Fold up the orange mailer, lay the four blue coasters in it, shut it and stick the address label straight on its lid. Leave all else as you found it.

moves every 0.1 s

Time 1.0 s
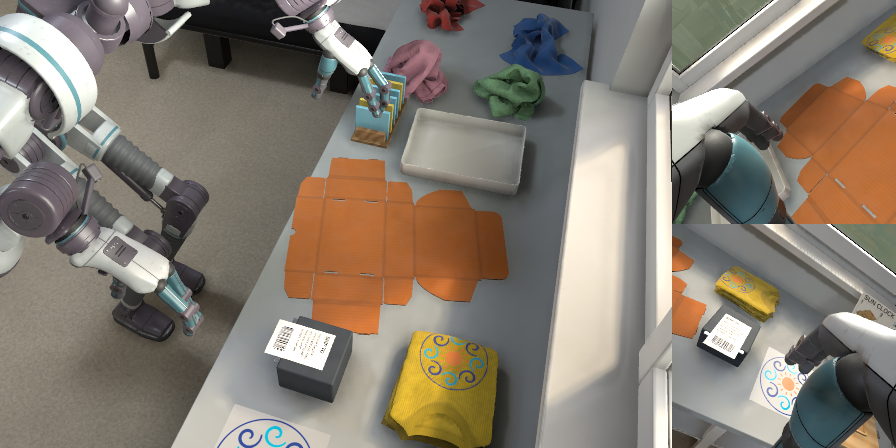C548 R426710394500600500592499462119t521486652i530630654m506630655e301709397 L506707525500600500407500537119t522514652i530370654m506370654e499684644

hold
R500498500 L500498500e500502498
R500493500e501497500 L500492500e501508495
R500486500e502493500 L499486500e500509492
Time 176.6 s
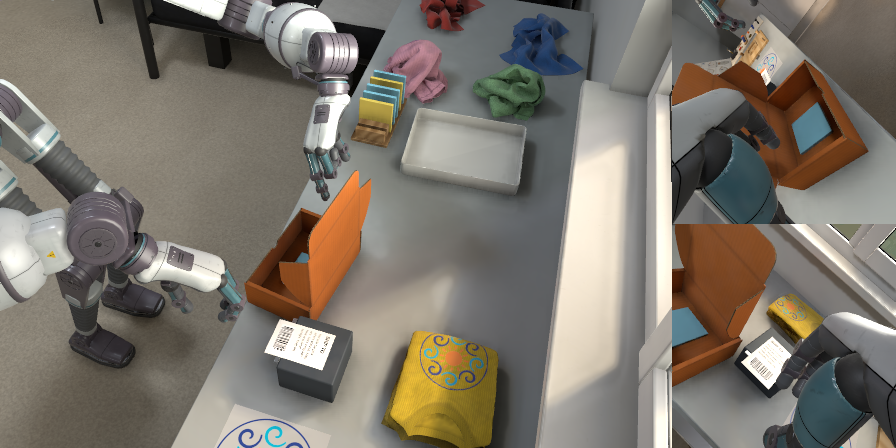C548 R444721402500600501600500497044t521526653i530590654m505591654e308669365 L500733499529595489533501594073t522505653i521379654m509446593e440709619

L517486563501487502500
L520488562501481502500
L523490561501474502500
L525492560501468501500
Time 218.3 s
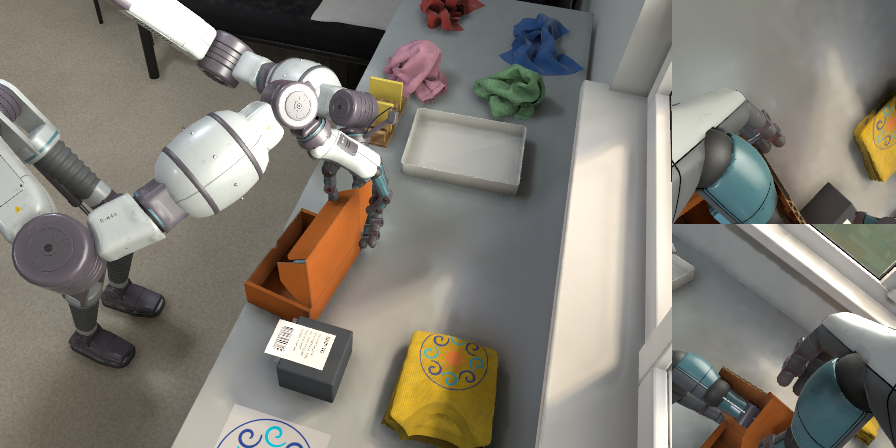C548 R508721465501600500596499474059t523514654i530594654m505594654e391692405 L513745470478514403463407495106t520504654i530380655m506376655e428731596

Rt500503500 Lt501501500i500498500
Rt500504500
R501503499t500505500 Lt501499500i500501500
Rt500506500 Lm499502500
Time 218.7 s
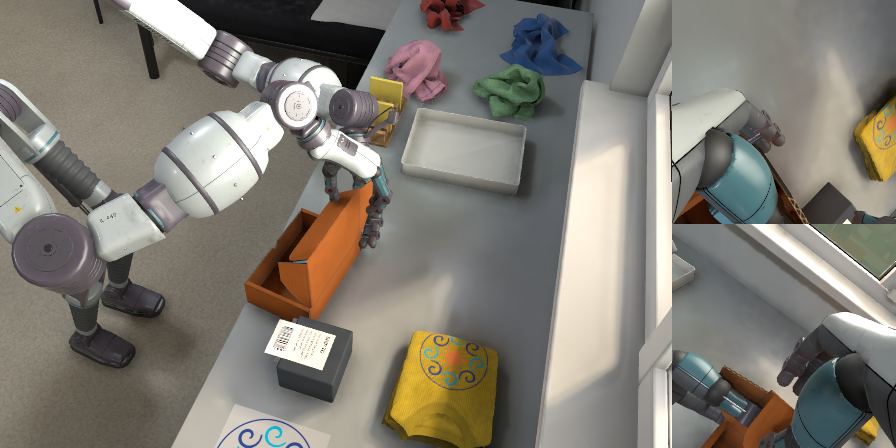C548 R509721465502600500597498474056t522517654i530594654m505594654e391692405 L513744470478514404463407495106t521503655i530379655m506376655e428731595

Rt499506500
Rt500506499 Lt500505499i500496499m499500500
Rt500505499
hold
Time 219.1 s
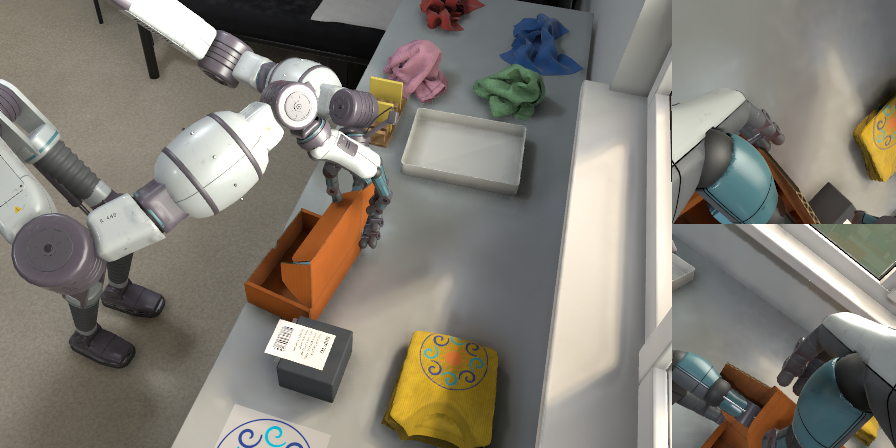C548 R509721465502600500597498474051t521522653i530594654m505594654e391692405 L513744470478514404463407495111t521507654i530376655m506375654e428731595

Li500499500m499500500
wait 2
Rt501501500
hold
Lm498501500
Rt501500500
hold
R499501500i500499500m500498500
R492493503499501499500t501500500i500495500m500495500
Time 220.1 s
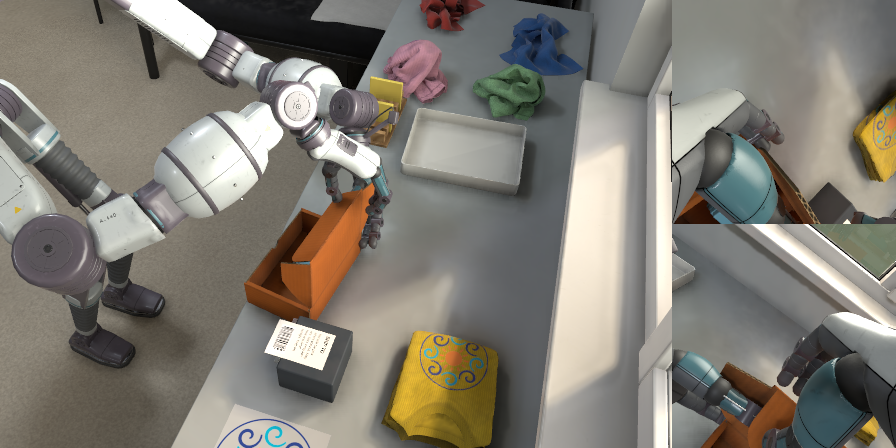C548 R508721466502600499596498474050t521522653i530593654m505593654e391692405 L513745470478514404463407495112t521508654i530376655m506376654e428731595

R486484505498501497500
R490476503i500499500m501500500
R496473501500498499500t500507500i500498500m500499500 L500499501500500499500
R491475506501487501500t500515498i500493499m500497499e497486490 L503498506498502493500
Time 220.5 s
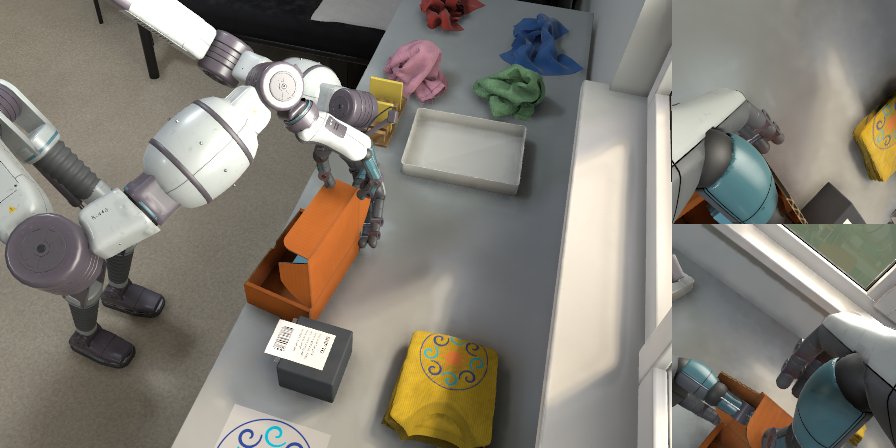C548 R504711467505600498597495476044t522526653i530589654m506590654e390690403 L513744470478514404462408495112t521508654i530376655m505376654e428731596

R479482513500474503500t501522496i500488497m500493498e489487483 L506496514497503488500
R471489519500466503500t501519496i500488497m500492498e484491481 L508494525498502491500m501500500
R469496523499462502500t499492502i500505501m500502501 L508494534499501496500
R472504524497461500500 L510495539
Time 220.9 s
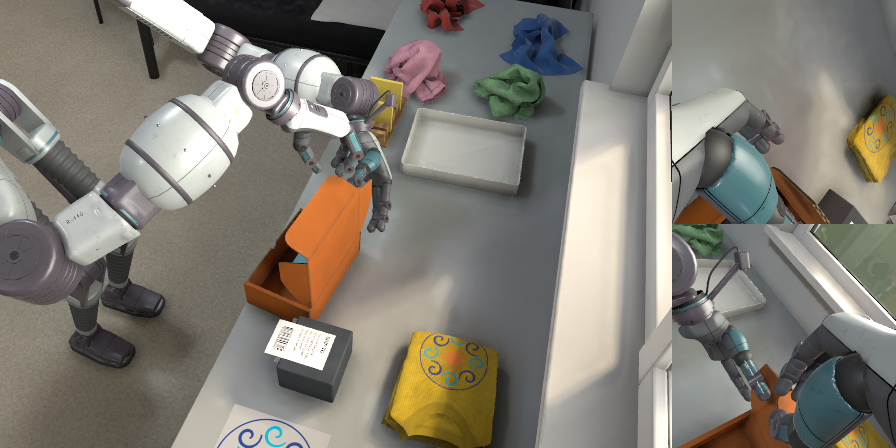C548 R492707475503600497597498525026t522538651i530583653m506585654e385686396 L516742482476514404452412499112t521508654i530376655m505376654e426730603

R476511525496461498500 L512496537499501498500
R480515525495462497500 L520496527499506490500
R482519524495463496500 L526498514498512480500
R487530519496467496500e496507500 L530498503497516474500
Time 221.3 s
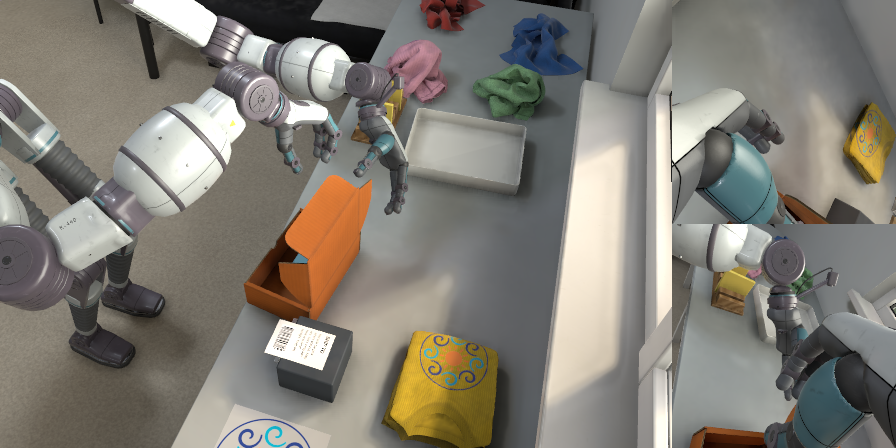C548 R484714486512599492570497571040t521528653i530588654m506588654e382687394 L524740492468517407436424508112t521508654i530376655m505376654e428728608

R493543513497474497500e496512503 L530500497497516472500
R501551505498485499500e495518505 L529499494497515472500
R506554499e494521507 L526498493496515471500
R508556496500499500500e492522507 L519498491494514470500
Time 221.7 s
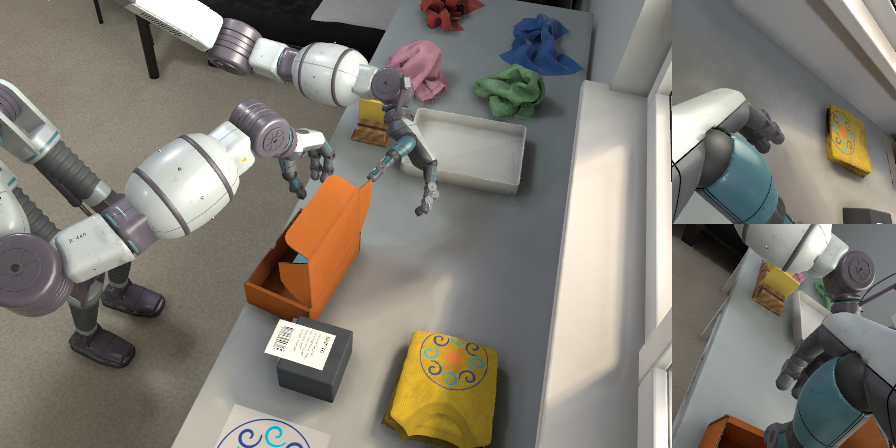C548 R485735487515599492555499583040t521528653i530588654m506589654e380694396 L536740490457528414415457529112t521508654i530376655m505376654e434724599

R507554496 L512497488492513470500
R504545497 L506498486490511471500
R502535498 L503497486489509473500
R501529500 L500498490493506483500
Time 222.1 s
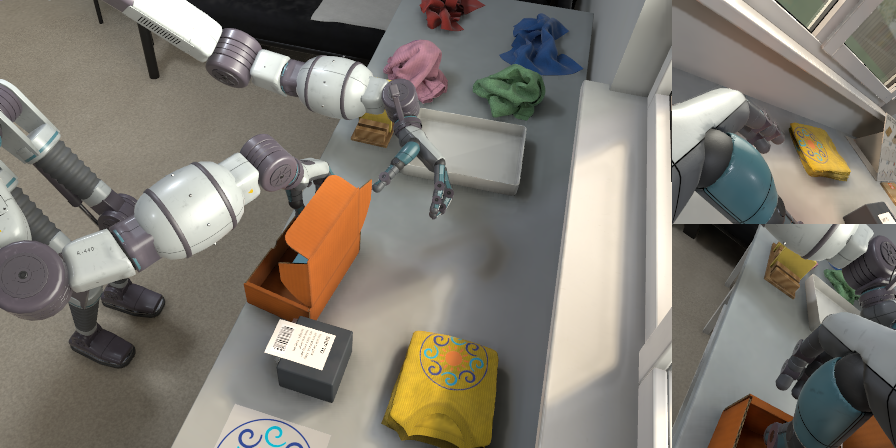C548 R487753486515599492555498583040t521528653i530588654m506589654e377701399 L538739484456534417411498546112t521508654i530376655m505376654e435724588

R500530500 L499499496497502493500
R500528500
R500527500
R500517500
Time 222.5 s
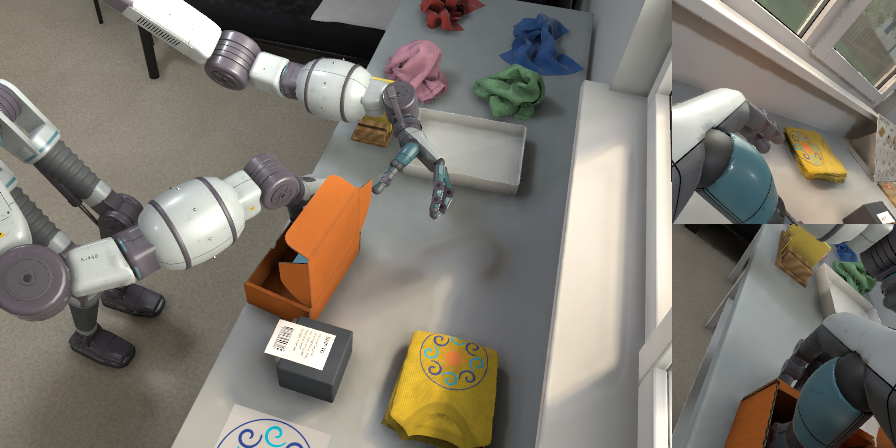C548 R487764486515599492555498583040t521528653i530588654m506589654e375707401 L538739484457534417411501546112t521508654i530376655m505376654e434725586

hold
hold
hold
Rt500503500i500499500m500498500 Li500502500m500502500
Rt500506500i500496500m500495500 Lt500497500i500505500m500505500
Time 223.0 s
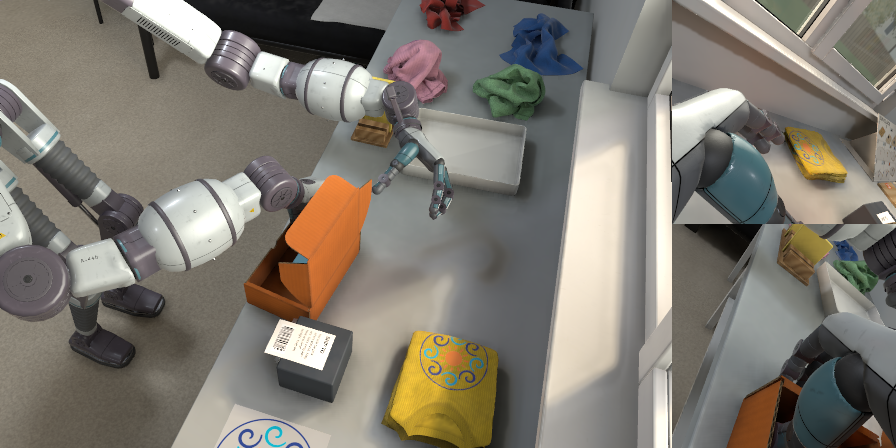C548 R487765486515599492555498583038t521529653i530588654m506588654e375707402 L538739484456534417411500546110t521508654i530377655m505377654e434725586

Rt500506500 Lt500493500i500508500m500508500
Rt500505500i500496500m500495500 Lt500490500i500509500m500510500
Rt500504500i500496500m500495500 Lt500491499i500510500m500511500
Rt500504500i500496500m500495500 Lt500491500i500510500m500511500
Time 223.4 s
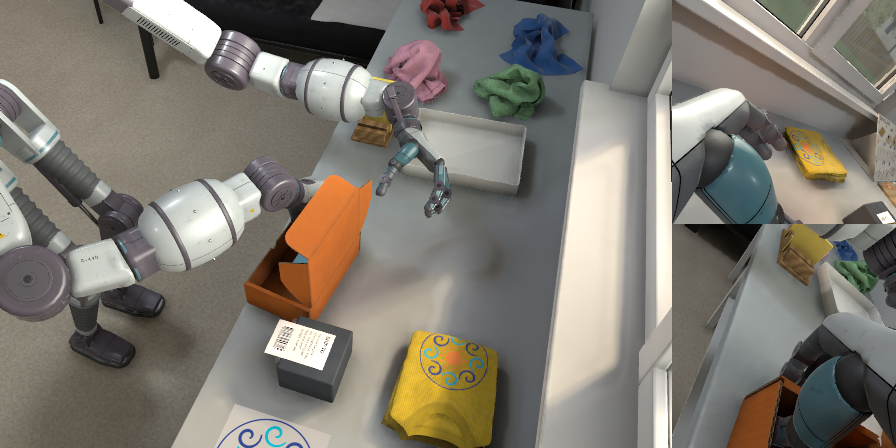C548 R487765486515599492555498583026t521536653i530582654m506581654e375707402 L538739484456534417411500546087t521497653i530389655m506389654e434725586

Rt500504500i500496500m500495500 Lt500491500i500511500m500511500
Rt500504500i500496500m500495500 Lt500490500i500511500m500511500
Rt500504500i500496500m500495500 Lt500490500i500511500m500511500
Rt500504500i500496500m500495500 Lt500491500i500505500m500505500
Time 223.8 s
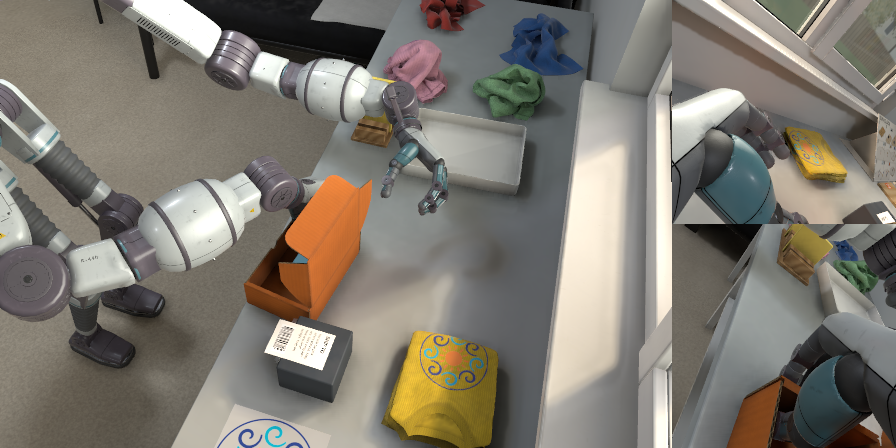C548 R487765486515599492555498583016t521540653i530577654m506575655e375707402 L538739484456534417411500546062t521485654i530403655m506403655e434725586

Rt500505500i500496500m500495500 Lt500492500i500505500m500504500
Rt500499500i500496500m500495500 Lt500499500
Ri500496500m500495500 Lt501493499i500509499m500505499
Ri500495500m500500499 Lt500499500i500501500m500501500
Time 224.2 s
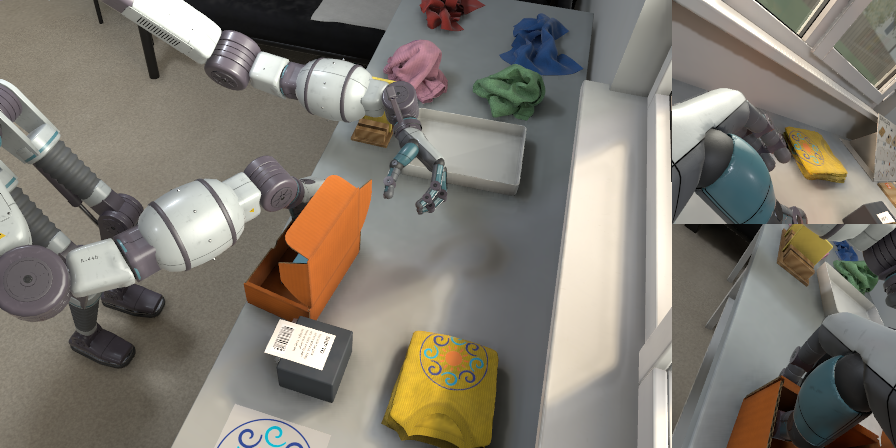C548 R487765486515598492555498583012t521539654i530573655m506570655e375707402 L538739484456534417411500546050t522479653i529409654m506407654e434725586

Ri500495500m500501499 Lt500498500i500501500m500501500
Ri500495500 Li500496500m500499500
Ri500495500 Lm500499500
Rt500505499i500498499m500499500
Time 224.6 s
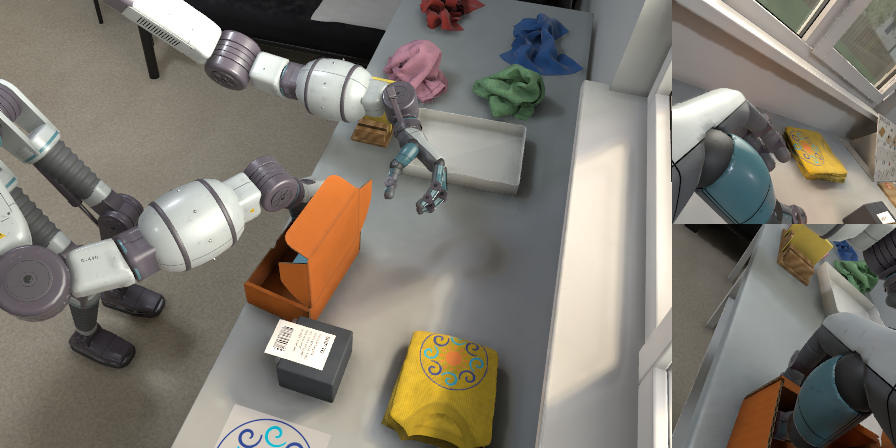C548 R487765486515599492555498583010t521539653i530568655m506572654e375707402 L538739484456534417411500546052t521479653i529406654m506406654e434725586

Rt501513497i500494497m500496499
Rt502521494i500489495m501494498
Rt502522493i499487495m501493497
Ri499486495m501493497
Rm500492497
Ri500486494
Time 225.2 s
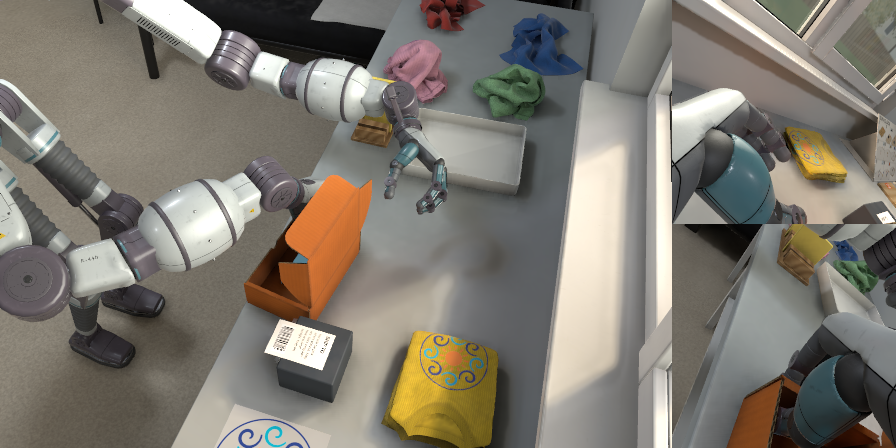C548 R487765486515599492555498583005t521543653i530566654m506570654e375707402 L538739484456534417411500546053t521479653i530405654m506406654e434725586

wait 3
R500501500
R500503500
R500504500
R500505500
L501501500
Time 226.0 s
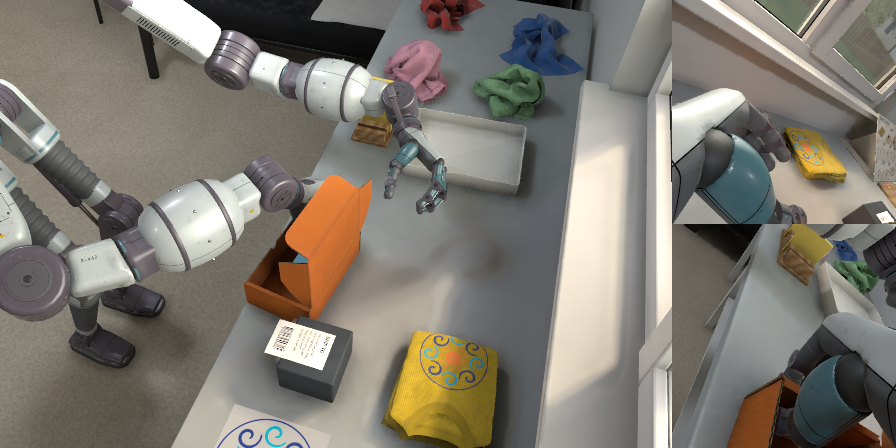C548 R487765486516598492555498583004t521543653i531566654m506570654e375707402 L538739484456534417411500546053t521479653i530405654m506406654e434725586

Rt503522493
R500505500
hold
L499500499
L493500492
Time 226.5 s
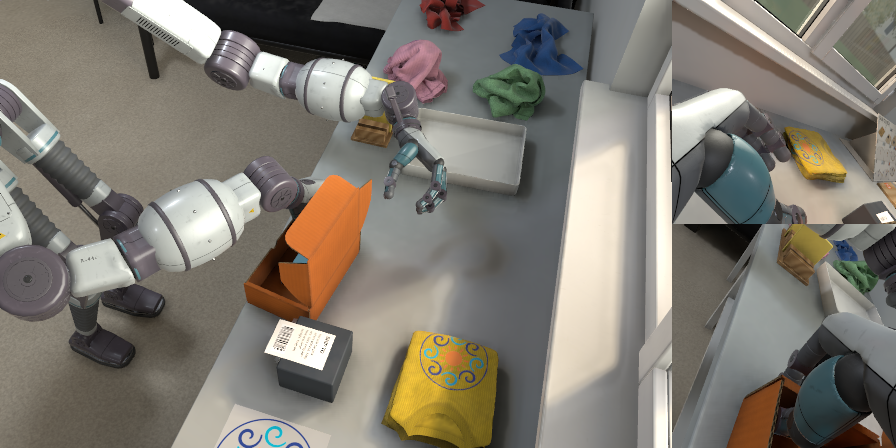C548 R487765486516598492555498583004t521543653i531566654m506570654e375707402 L537739483457534417411500546053t521479653i529405654m506406654e434725586

L486501484
L481501480
L480500482
L477500495
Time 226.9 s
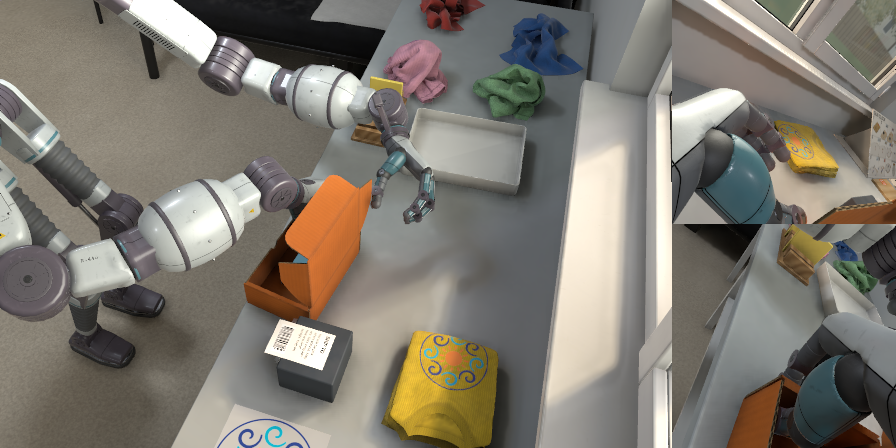C548 R487765486516598492555498583004t521543653i531566654m506570654e375707402 L529739476457535417411500546052t521478653i529405654m506406654e430729586

L472501508e481516525
L470500514
L471500511
L474500503499500501500
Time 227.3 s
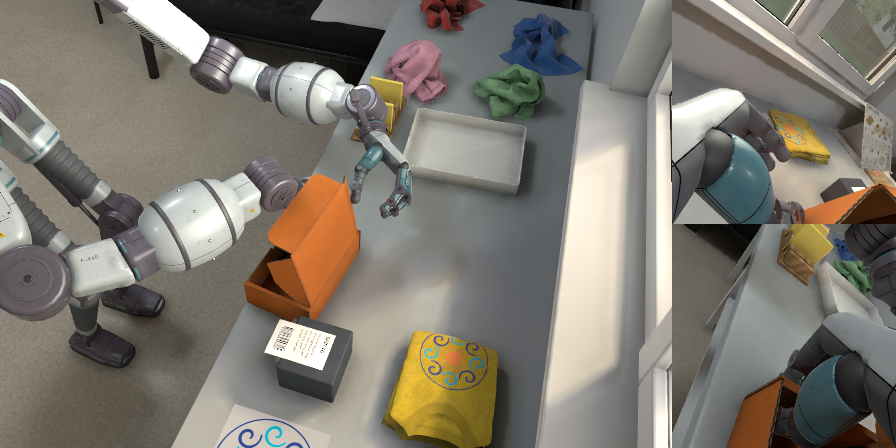C548 R487765486516598492555498583004t521543653i531566654m506569654e375707402 L517739481457535417411500546047t521473653i529405654m506406654e422736596

L476501496t501505500
L481500488t501508500
L487501483t502509500
L495500477t501508501
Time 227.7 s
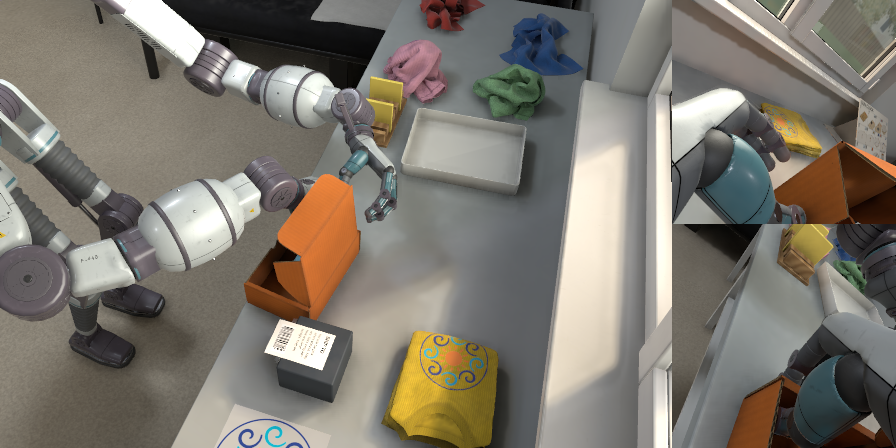C548 R487765486516598492555498583004t521543653i531566654m506569654e375707402 L510739476457534417411500546053t521479653i529405654m506406654e418739598

Rt503522492i498488495m501493496 L500501475t501505501
L500500474
L498501476t501500500
R500505500 L498501485t501498500
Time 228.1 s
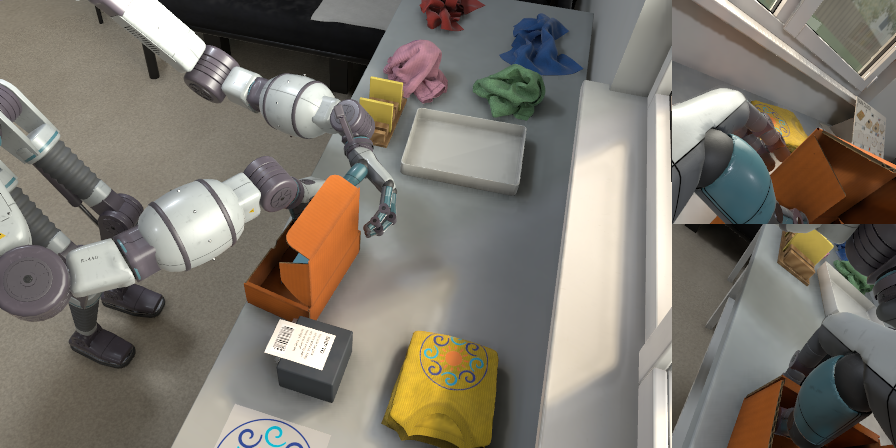C548 R487765486515598492555498583004t521543653i529566654m506570654e375708402 L510739466456534417411500546057t521483653i529405654m506406654e419739591

L500501494t501497500
Lt501496500
Lt500496500
Lt500496500
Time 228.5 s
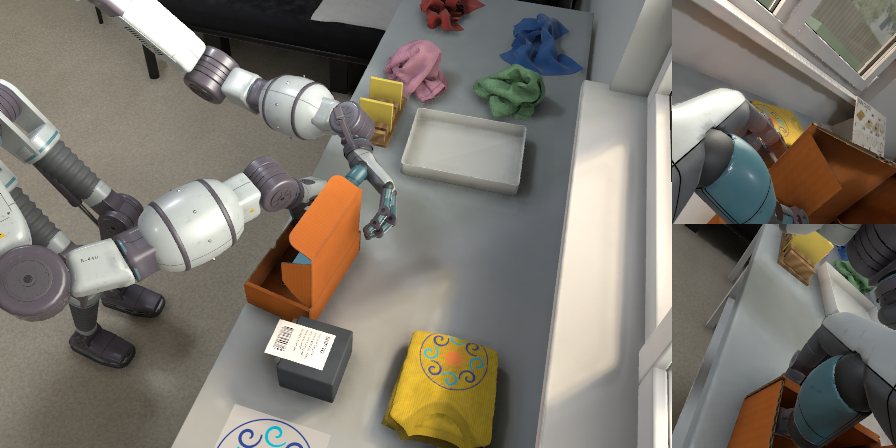C548 R487765486515598492555498583004t521543653i529566654m506570654e375708402 L509739466456534417411500546055t522481653i529405654m506406654e419739590

Lt500499500i500501500m500501500
L500501500t499500500i500505500m500505500
L499501501i500508500m500508500
L498501501i500510500m500510500
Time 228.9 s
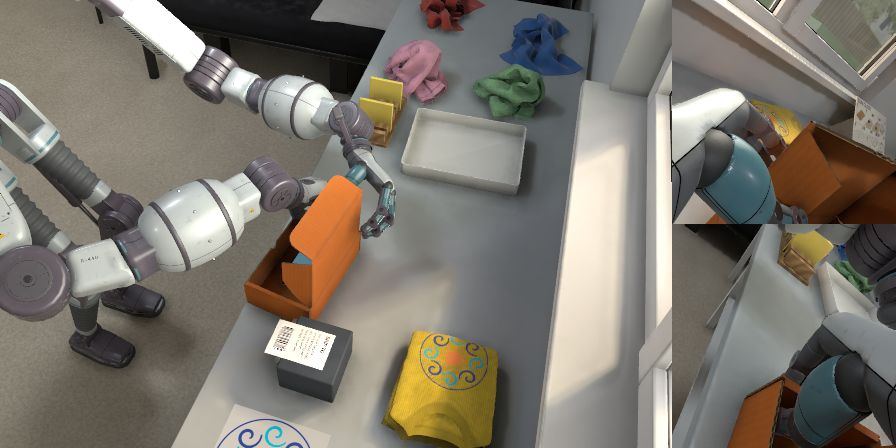C548 R487765486515598492555498583004t521543653i529566654m506570654e375708402 L509739466457534417411500546049t521480653i529411654m506412654e419739590

L497501500i500511500m500511500
L497501500t500496500i500499500m500499500
L497501500t501493499i500498499m500497499
L498501501
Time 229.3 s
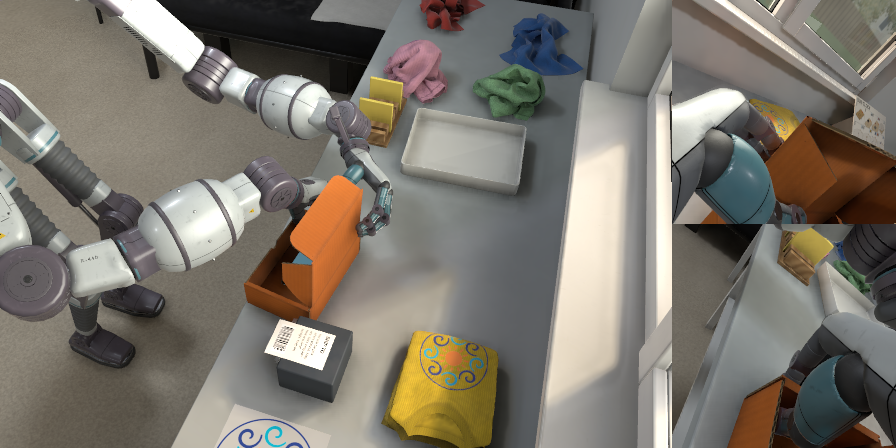C548 R487765486515598492555498583004t521543653i529566654m506570654e375708402 L507739466457534417411500546042t521477653i529414654m506414654e418740591

L498502501t501491499i500504500m500502500
hold
L500501500
Lt500496500i500503500m500502500
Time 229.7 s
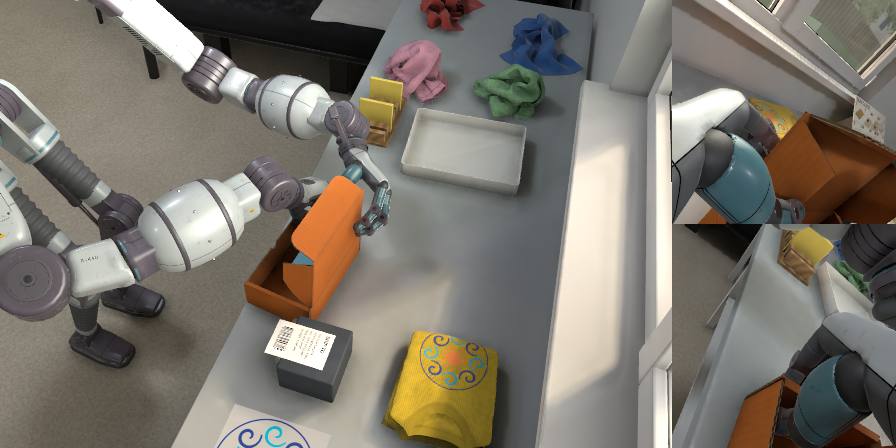C548 R487765486515598492555498583004t521543653i529566654m506570654e375708402 L507739467457534416411500546035t522472653i529417654m506417654e417740592

Lt500496500i500503499m500502500
Lt500494500i500504499m500503500
Lt500493499i500505499m500503500
Lt500492499i500506499m500504500
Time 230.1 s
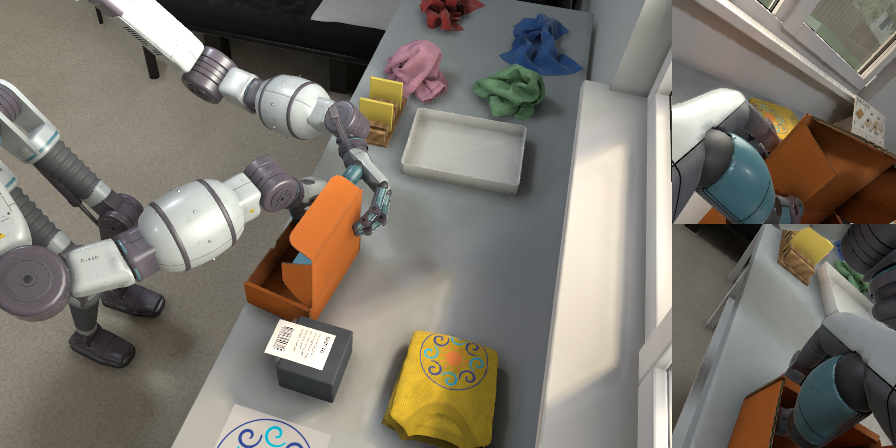C548 R487765486515598492555498583004t521543653i529566654m506570654e375708402 L507739466457534417411500546028t522468653i529420654m506420654e417740592

Lt501492498i500507499m500504499
Lt501492499i500507499m500504499
Lt501492499i500507499m500504499
Lt501492498i500507498m500504499
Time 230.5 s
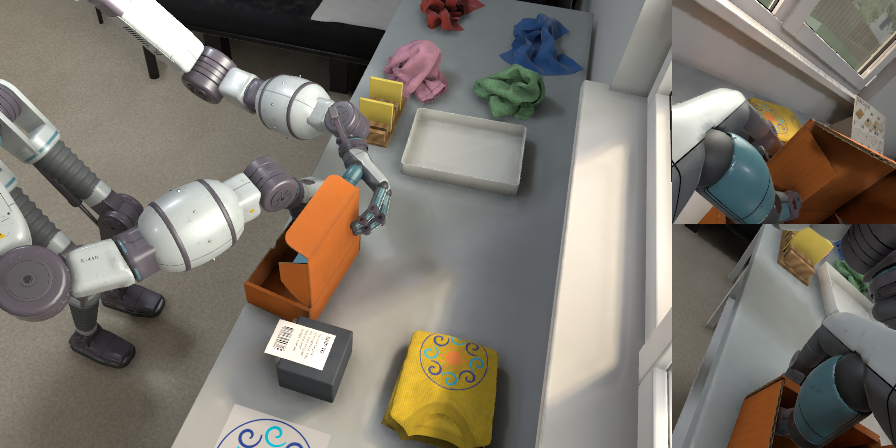C548 R487765486515598492555498583004t521543653i529566654m506570654e375708402 L507739466457534417411500546018t522462652i530425654m506423654e417740592

Lt501491498i500508498m500505499
Lt500491498i500508498m500505499
Li500508498m500505499
Lt500496500i500505499
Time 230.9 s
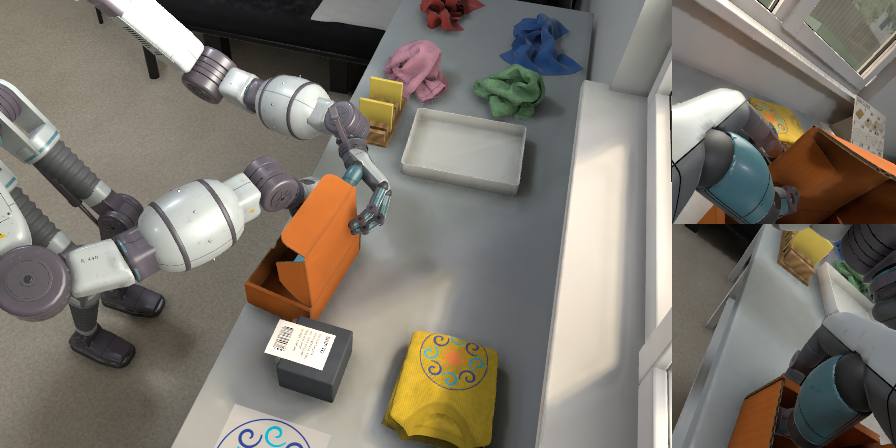C548 R487765486515598492555498583004t521543653i529566654m506570654e375708402 L507739466457534416411500546008t522457651i530430653m506427653e417740591

Lt500501500i500501500m500501500
Lt500502501m500501501
Lt500502501i500500501m500500501
Lt500499500i500501500m500501500
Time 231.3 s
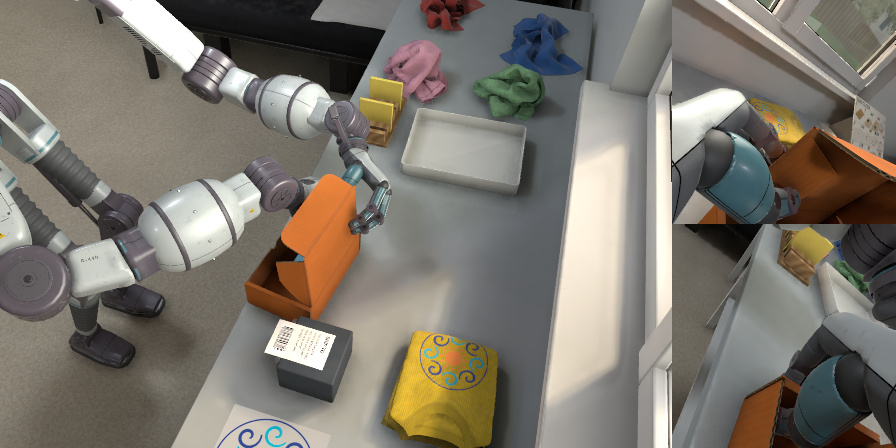C548 R487765486515598492555498583004t521543653i529566654m506570654e375708402 L507739467457534416411500546012t522460652i530428654m505427654e417740592

Li500501499m500500499
Rt505522492i500489496m500493497 Li500500499
Lt500499499i500499499m500499499
hold
Lt500502500i500497500m500497500
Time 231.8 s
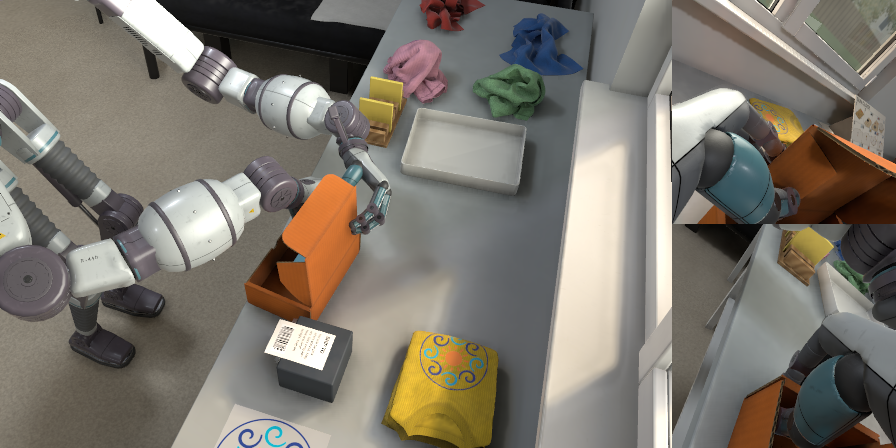C548 R487765486515598492555498583004t521543653i529566654m506570654e375708402 L507739467457534417411500546013t522460652i530427653m505426653e417740592

Lt500508501i500491501m500490500
Lt500515501i500484501m500487500
Lt500519501i500482501m500486501
Lt500517500i500490500
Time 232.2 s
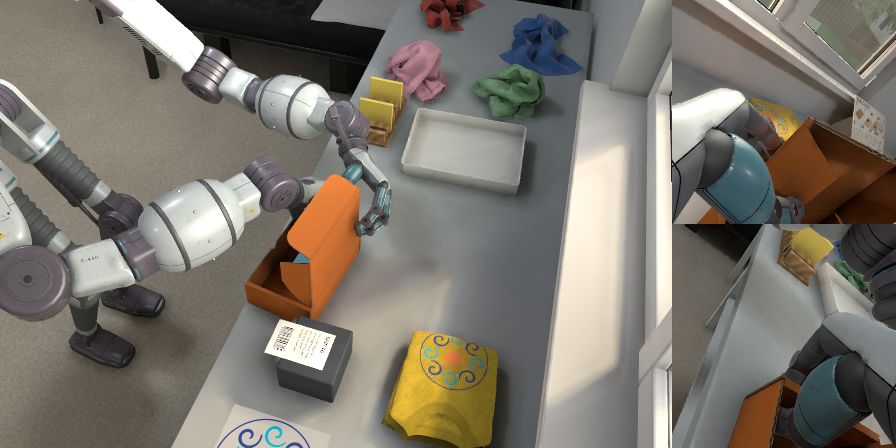C548 R487765486515598492555498583004t521543653i529566654m506570654e375708402 L507739467457534417411500546041t522473653i530412654m505413654e417740592

Lt500512500i500497500
L501501501
L504500508
L508499517t500499500
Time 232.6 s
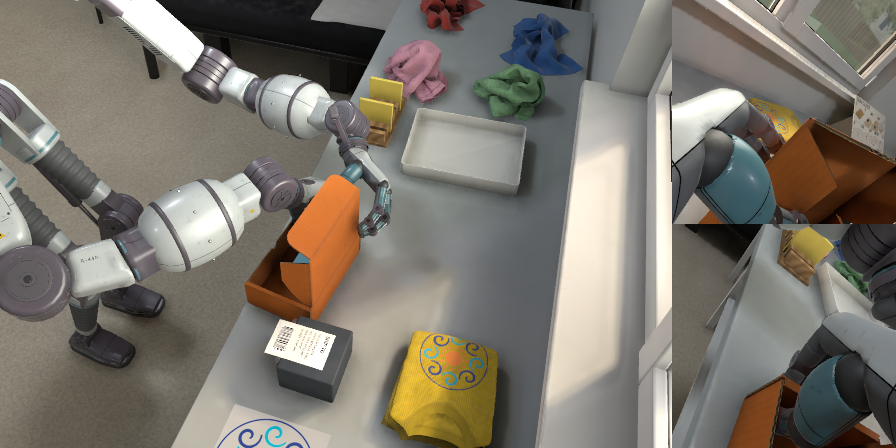C548 R487765486515598492555498583004t521543653i529567654m506570654e375708402 L507739468457534417411500546056t521485653i530409654m505409654e417740592

L510498522t500497500
L510499523501500500500t500495500
L512499527502500499500t500493500
L515499532503500499500t500494500
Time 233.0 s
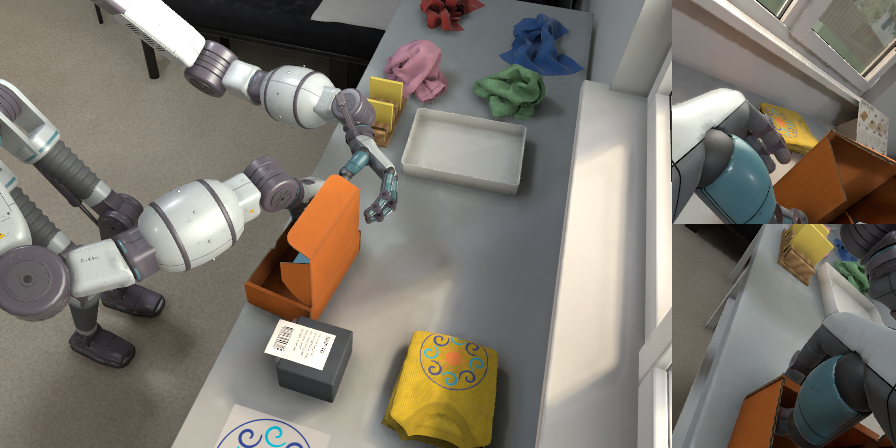C548 R487765486515598492555498583004t521543653i529566654m506570654e375708402 L511738478457535417411500546052t521481653i530409654m505409654e418738598

L519500538504500498500t500495500
L519500539504500498500t500496500e509488522
L513500526503500498500
L505500510
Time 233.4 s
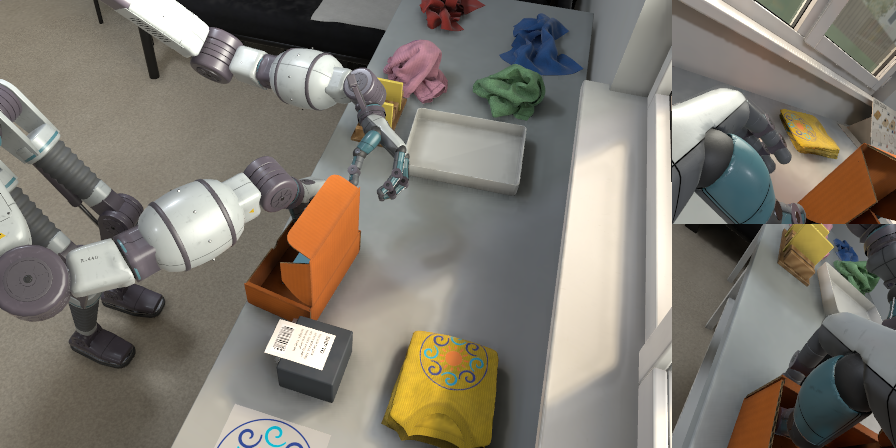C548 R487765486515598492555498583004t521543653i529566654m506570654e375707402 L518738492458541419411500546047t521476653i530409654m505409654e421734606

hold
hold
L501501499
hold
